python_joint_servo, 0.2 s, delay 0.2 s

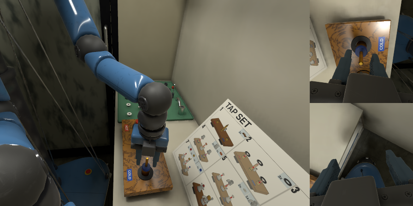R joints 43 -5 121 0 -102 0, 344 -463 132, 18 -16 -97, -68 -73 0, 94. L joints -49 39 54 0 -93 -46, 462 -219 106, 0 0 -100, -100 8 0, 38. Torso joints 792. Base. Camera 433 -507 511, 8 83 -56, 99 -2 11
right.servo_j([0.757, -0.087, 2.117, 0.007, -1.780, -0.008])
right.gripper.move(0.094)
left.servo_j([-0.850, 0.688, 0.939, -0.001, -1.626, -0.801])
left.gripper.move(0.038)
torso.move(0.792)
base.move(0.000, 0.000, 0.000)

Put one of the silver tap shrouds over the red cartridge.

right.servo_j([0.756, -0.088, 2.119, 0.006, -1.781, -0.006])
left.servo_j([-0.788, 0.580, 1.320, 0.011, -1.891, -0.734])
left.gripper.move(0.052)
